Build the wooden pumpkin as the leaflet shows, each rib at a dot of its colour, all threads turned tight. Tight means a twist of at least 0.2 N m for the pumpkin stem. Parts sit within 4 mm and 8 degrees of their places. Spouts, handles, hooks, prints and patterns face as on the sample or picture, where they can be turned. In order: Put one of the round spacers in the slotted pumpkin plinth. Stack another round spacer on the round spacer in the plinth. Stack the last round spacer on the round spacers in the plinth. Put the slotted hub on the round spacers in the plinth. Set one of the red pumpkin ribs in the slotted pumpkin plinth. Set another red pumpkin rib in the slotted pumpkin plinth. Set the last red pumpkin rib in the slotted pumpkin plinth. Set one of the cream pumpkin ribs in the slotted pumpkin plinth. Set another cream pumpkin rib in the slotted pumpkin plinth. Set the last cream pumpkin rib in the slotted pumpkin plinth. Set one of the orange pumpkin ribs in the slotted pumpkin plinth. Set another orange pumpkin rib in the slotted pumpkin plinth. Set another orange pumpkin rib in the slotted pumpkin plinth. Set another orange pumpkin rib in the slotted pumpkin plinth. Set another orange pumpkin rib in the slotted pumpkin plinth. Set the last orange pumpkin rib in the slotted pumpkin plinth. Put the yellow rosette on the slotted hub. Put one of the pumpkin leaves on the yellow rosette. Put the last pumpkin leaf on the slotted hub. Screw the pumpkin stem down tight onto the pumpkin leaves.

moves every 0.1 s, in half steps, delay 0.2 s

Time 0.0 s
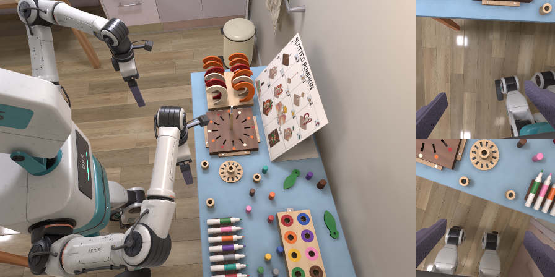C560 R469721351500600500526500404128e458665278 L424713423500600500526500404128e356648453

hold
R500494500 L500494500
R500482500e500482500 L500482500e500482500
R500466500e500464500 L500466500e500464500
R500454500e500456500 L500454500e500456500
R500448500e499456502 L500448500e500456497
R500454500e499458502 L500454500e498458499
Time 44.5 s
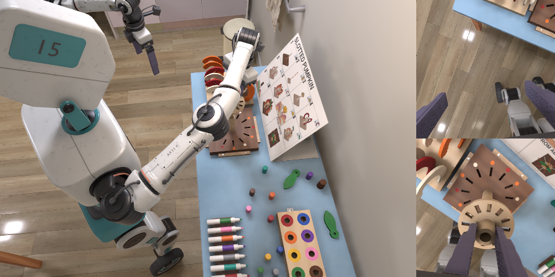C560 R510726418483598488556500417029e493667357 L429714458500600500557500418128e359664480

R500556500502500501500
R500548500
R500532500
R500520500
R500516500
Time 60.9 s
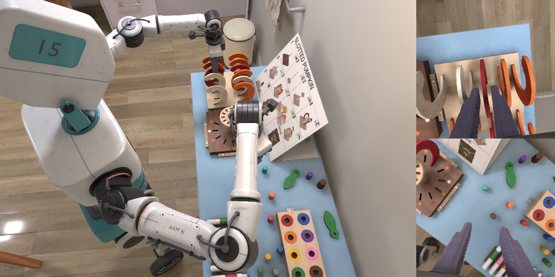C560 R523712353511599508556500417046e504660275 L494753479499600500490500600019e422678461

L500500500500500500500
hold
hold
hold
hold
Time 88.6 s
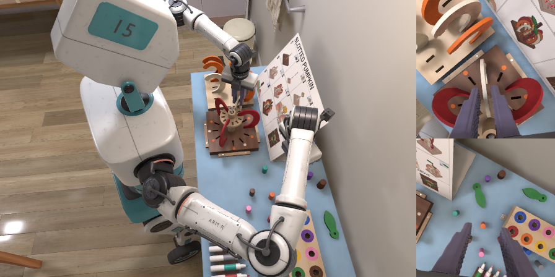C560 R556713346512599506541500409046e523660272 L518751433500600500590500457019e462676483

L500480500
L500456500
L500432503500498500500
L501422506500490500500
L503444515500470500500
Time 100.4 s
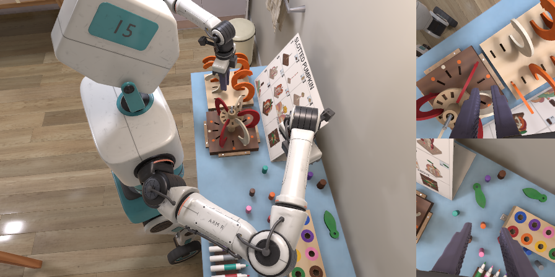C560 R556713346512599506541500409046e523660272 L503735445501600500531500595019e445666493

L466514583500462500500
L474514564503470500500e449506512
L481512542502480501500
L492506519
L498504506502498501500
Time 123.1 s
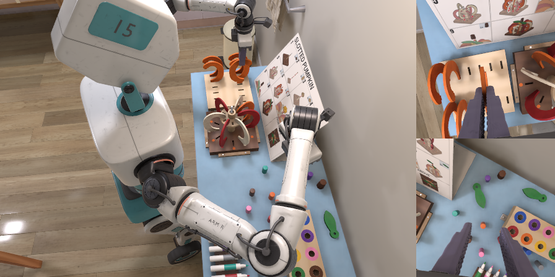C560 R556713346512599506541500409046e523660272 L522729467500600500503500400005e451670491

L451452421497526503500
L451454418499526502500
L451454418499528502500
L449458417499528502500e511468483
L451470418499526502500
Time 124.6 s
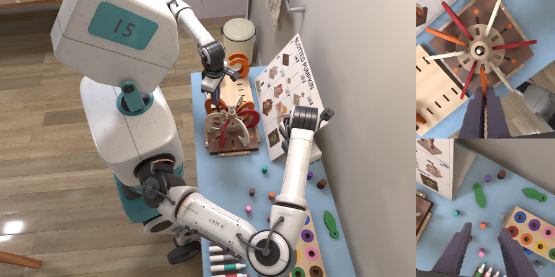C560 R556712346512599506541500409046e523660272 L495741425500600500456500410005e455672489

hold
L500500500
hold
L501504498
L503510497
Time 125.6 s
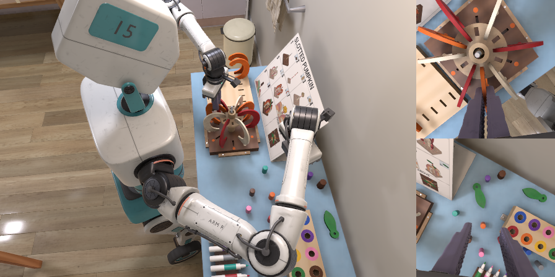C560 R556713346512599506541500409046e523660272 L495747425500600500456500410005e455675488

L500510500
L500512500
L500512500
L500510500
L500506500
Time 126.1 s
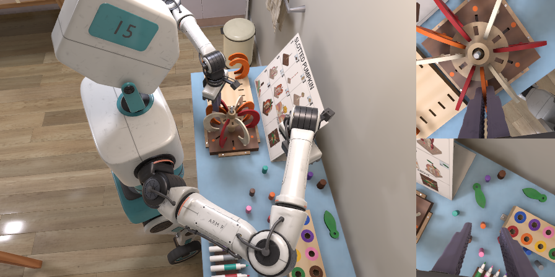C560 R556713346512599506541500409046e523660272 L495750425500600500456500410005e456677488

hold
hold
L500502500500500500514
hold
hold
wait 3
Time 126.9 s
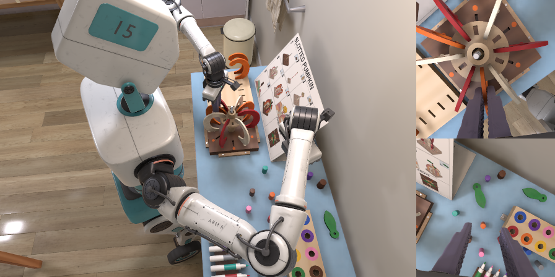C560 R555713346512599506541500409046e523660272 L495751425500600500456500410018e456677488

hold
hold
hold
hold
hold
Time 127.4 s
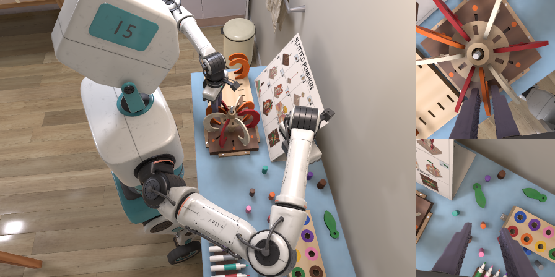C560 R556713346512599506541500409046e523660272 L495751425500600500456500410019e456677488

L500478500
L500454500
L499430504
L499418514500496500500
L496440549500488500500
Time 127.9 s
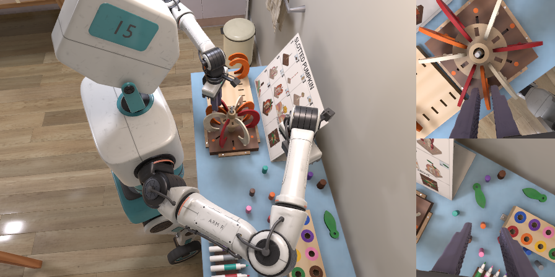C560 R556713346512599506541500409046e523660272 L495744425500600500456500410019e455675488

L494476583499478502500
L492500602499474502500e426508537
L492512605500474500500e425508532
L493516603502474501500
L493514603502474501500
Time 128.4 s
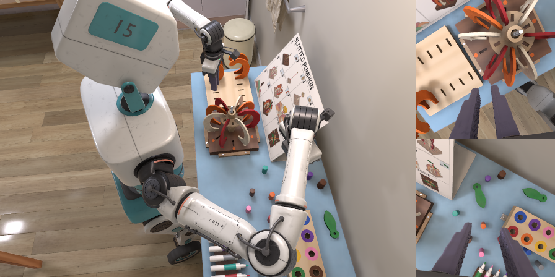C560 R556712346512599506541500409046e523660272 L494734444500600499472499404019e442671495

L492514605501474498500
L492514605501474498500
L491514599502474501500
L494512593502476501500
L494510573503482500500
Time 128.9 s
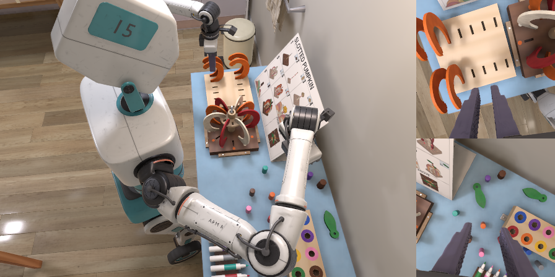C560 R555712346512599506541500409046e523660272 L492738473500600499497499400019e423675501

L495506550503488500500
L500504526
L501502506500498500500
L500500500
hold
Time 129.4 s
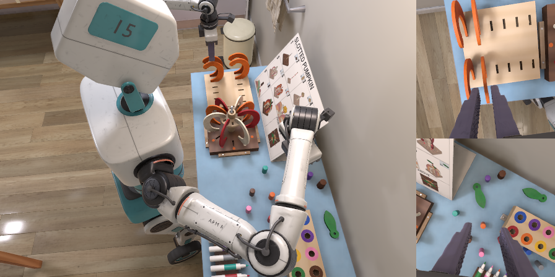C560 R556712346512599506541500409046e523660272 L491740487500600500510500400019e417677502

L501500498
L503512500e500498500
L503528500e503500500
L502540501
L500546500
L500540500500502500500
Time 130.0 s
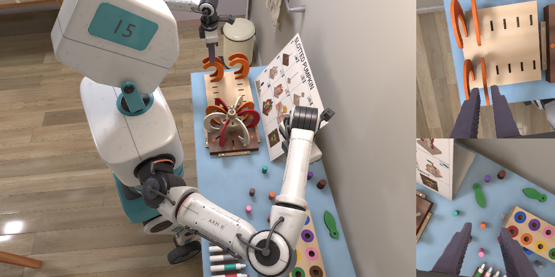C560 R556712346512599506541500409046e523660272 L491743487500600500510500400019e418677502

L500530500
L500516500
hold
L500500500
hold
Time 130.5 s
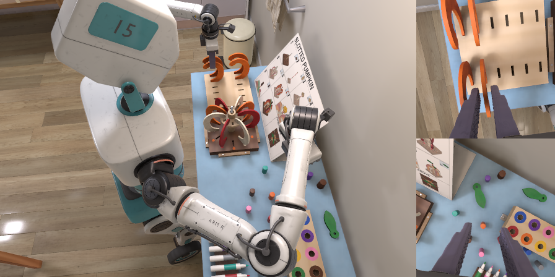C560 R556713346512599506541500409046e523660272 L491753487500600500509500400019e418680502

L500500500500500500481
hold
hold
hold
hold
hold
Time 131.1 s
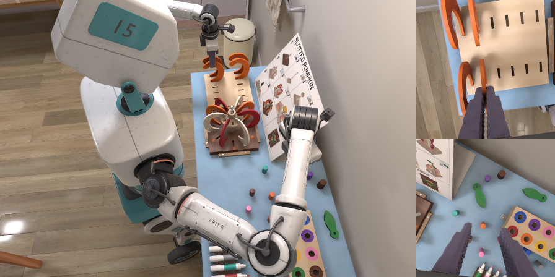C560 R556713346512599506541500409046e523660272 L491753487500600500509500400005e418680502

L500478500
L500452500
L501424498
L504408493
L516416464500506500500
L529432436500514500500e549466491
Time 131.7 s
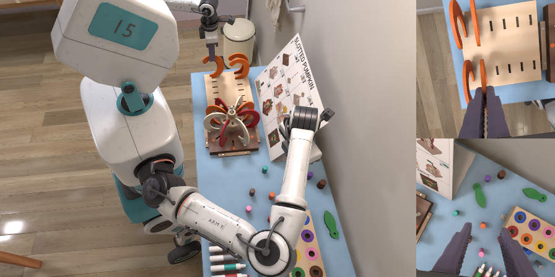C560 R556712346512599506541500409046e523660272 L492740487500600500509500400005e418678502

L536442418502516501500
L540448414500518500500
L541454412497518500500
L539456411497518500500
L539456411500518500500
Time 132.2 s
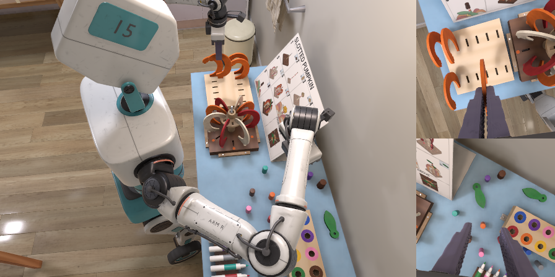C560 R556713346512599506541500409046e523660272 L500722468500600500495500400005e431669499

L541456412500518500500e570462459
L541460409498518499500
L542464408498518499500
L542468408498518499500
L543474406501520498500
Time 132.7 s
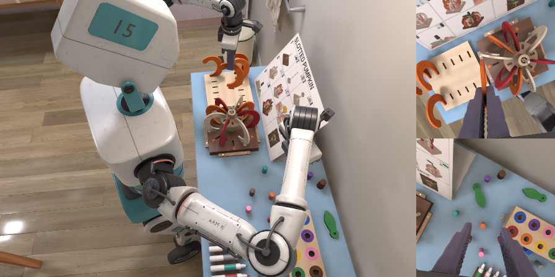C560 R556712346512599506541500409046e523660272 L511710443499600500478500402005e451660488

L545486405501520498500
L542506408498518499500e557490433
L536538421498516499500
L528568440498512499500
L517592467498506499500
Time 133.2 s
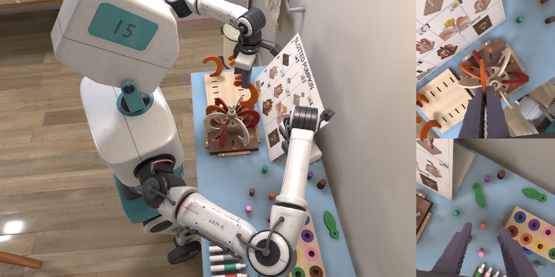C560 R556712346512599506541500409046e523660272 L523708417499600501461500408005e470656470

L506604489
L500604500498502499500
L499598502
L500578500
L500554500
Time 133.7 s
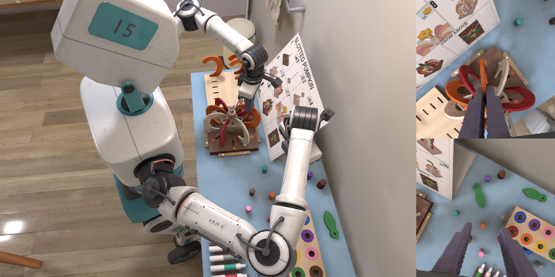C560 R556712346512599506541500409046e523660272 L526734410500600500456500410005e476667466

L500528500
hold
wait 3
L500500500
L500504500
L497510500
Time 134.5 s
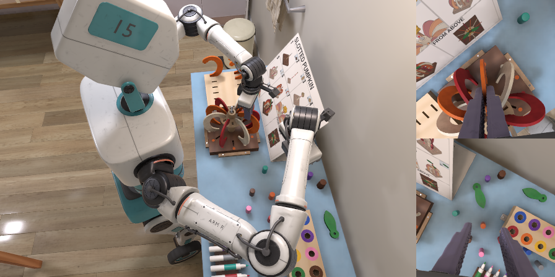C560 R556713346512599506541500409046e523660272 L526744410500600500456500410005e476674467

L497512500
L499510502
L500510500
L500510500
L500510500
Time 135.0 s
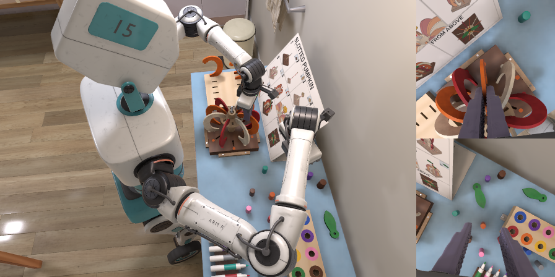C560 R556713346512599506541500409046e523660272 L525746410500600500456500410005e476675467

L500510500
L500512500
L500512500
L500510500
L500506500
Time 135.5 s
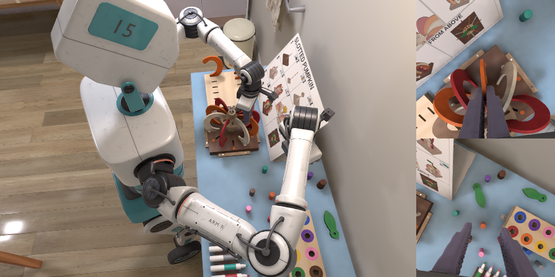C560 R556713346512599506541500409046e523660272 L525749410500600500456500410005e476677467

hold
hold
L500500500500500500514
hold
hold
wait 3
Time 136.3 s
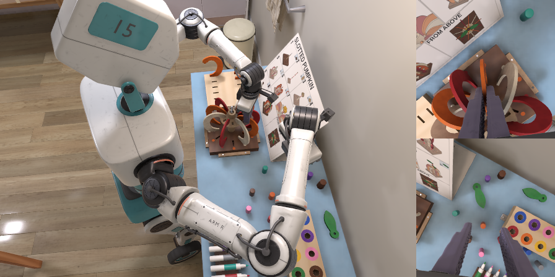C560 R556713346512599506541500409046e523660272 L525751410500600500456500410018e476677467

hold
hold
hold
L500498500
L500482500
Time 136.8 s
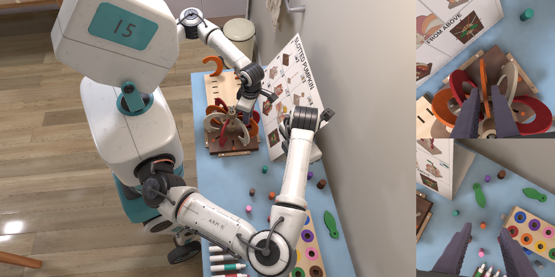C560 R556713346512599506541500409046e523660272 L525751410500600500456500410019e476677467

L500460500e498472499
L500436500
L500422510500498500500
L499442543500490497500
L498472578498484493500
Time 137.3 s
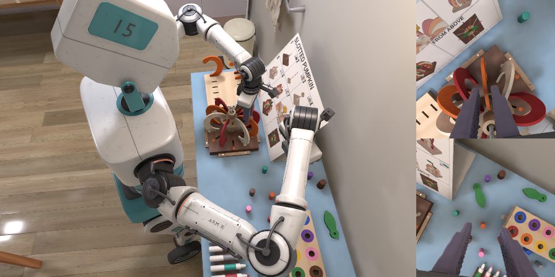C560 R556712346512599506541500409046e523660272 L525742411500600500456500410019e476672467

L494494596496482492500
L494502599496482492500
L497506596496482492500
L497508596499480492500
L495508597499480492500
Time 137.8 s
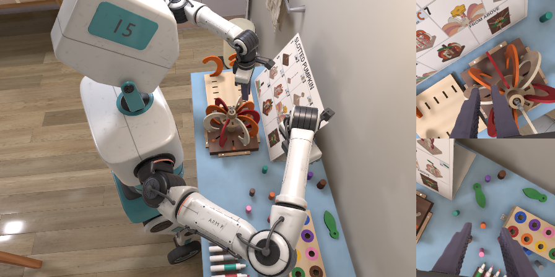C560 R555713346512599506541500409046e523660272 L524734431506600498469500405019e463670481

L495508597499482492500
L497510598499482492500e438508535
L497510598499480492500e443508528
L495510597500480490500e447508524
L495510597500480490500
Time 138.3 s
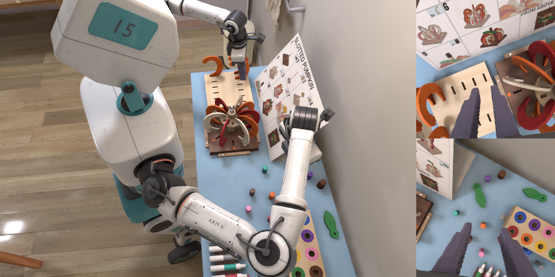C560 R556713346512599506541500409046e523660272 L524737458515599498487499401019e446673493

L497508596500482490500
L496508587502484491500
L497506567502486494500
L499504546501490496500
L501502524
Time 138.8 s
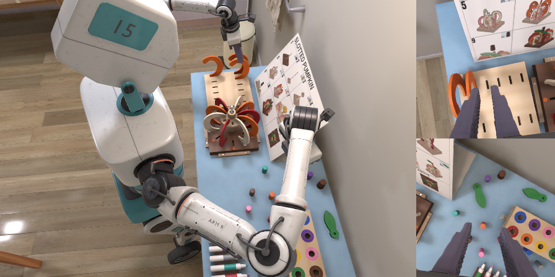C560 R556712346512599506541500409046e523660272 L523739484524597501505500400019e433676499

L499502507
hold
hold
L500514500
L500530500
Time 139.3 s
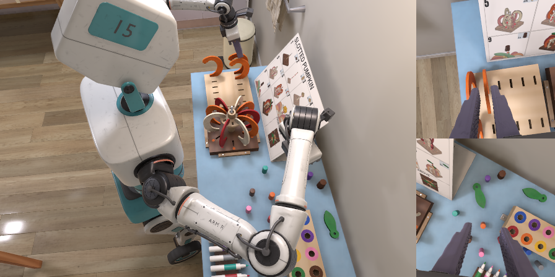C560 R556713346512599506541500409046e523660272 L523740490526597502509500400019e431677500

L498542499
L498546499
L500542500
L500532500
L500516500
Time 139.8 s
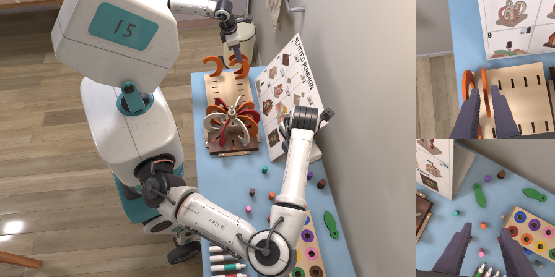C560 R556713346512599506541500409046e523660272 L522748490526597502509500400019e431680500

hold
hold
L500500500500500500481
hold
hold
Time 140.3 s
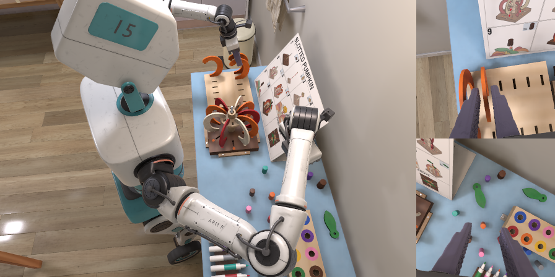C560 R556713346512599506541500409046e523660272 L522753490526597502509500400019e431682500

hold
hold
hold
L500478500
L500454500
L500430500e504468498
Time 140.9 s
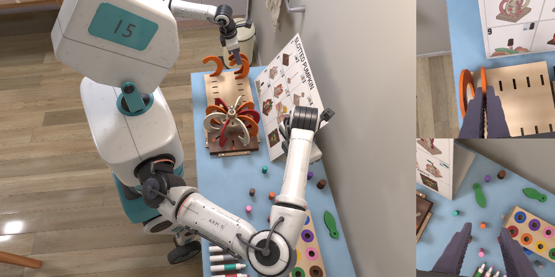C560 R556713346512599506541500409046e523660272 L522752490526597502509500400005e431682500

L499414494502496501500
L494418472502476501500
L489434447499456502500
L486450435500446500500
L485462430500444500500
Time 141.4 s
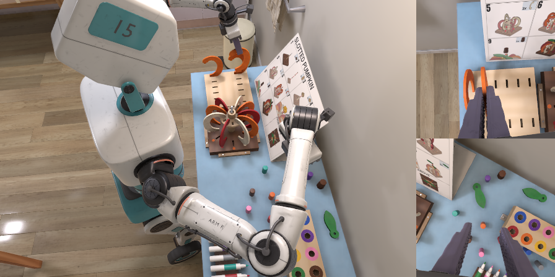C560 R556713346512599506541500409046e523660272 L521732486525597506522501402005e431674499

L485468430497442500500
L485470430497440500500
L483472429500440500500
L483474429500442500500e551466469
L483474429497442500500e549464465
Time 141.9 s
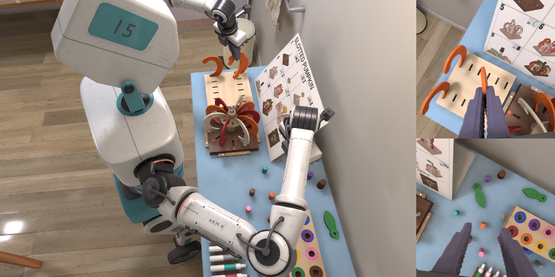C560 R556713346512599506541500409046e523660272 L517722467518597518570500428005e440667495

L481474428497442500500
L483476426499442502500e547456456
L484478428500442500500e543450450
L483496429500442500500e541466453
L484522435498448499500
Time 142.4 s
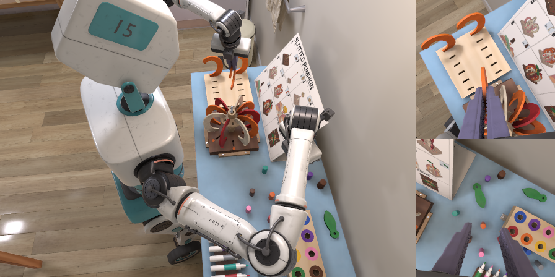C560 R556712346512599506541500409046e523660272 L512715447506597525597501476005e454656485

L490560461498468499500
L496590486498488499500
L498600499
L500594500
L500574500
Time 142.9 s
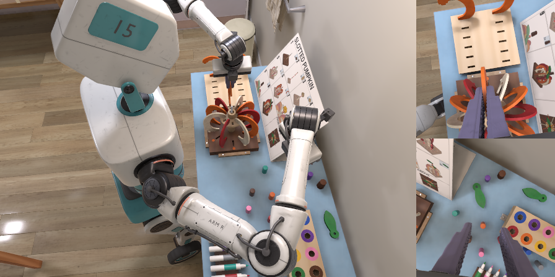C560 R556713346512599506541500409046e523660272 L509732436498597526600500507005e464659477

L500550500500500500500
L500526500
hold
hold
hold
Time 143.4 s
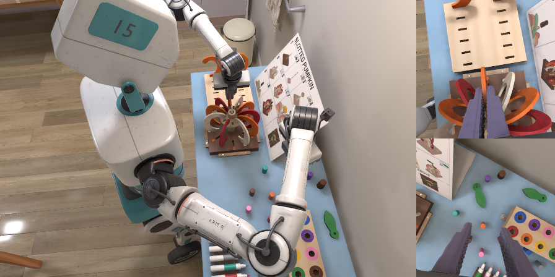C560 R556713346512599506541500409046e523660272 L509744436498597526600500507005e466665478

hold
hold
L502498501
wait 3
L500508497e503496497
L501516496
L500516497
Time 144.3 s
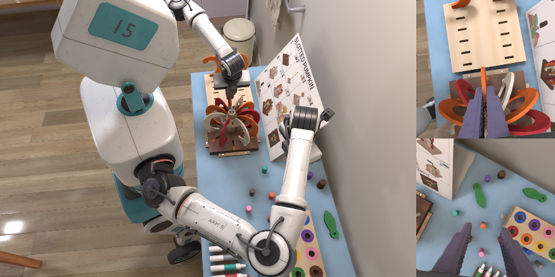C560 R556712346512599506541500409046e523660272 L509744436498597526600500507005e466665478

L500514500
L500512500
L500512500
L500514500
L500516500
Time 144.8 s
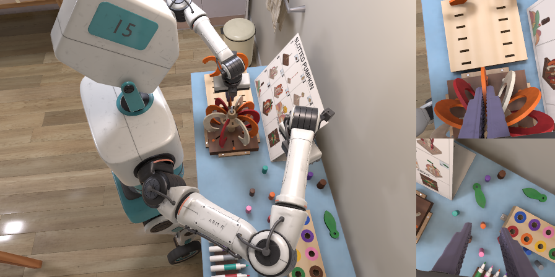C560 R556713346512599506541500409046e523660272 L509748435498597526600500507005e467666477

L500512500
hold
hold
hold
hold
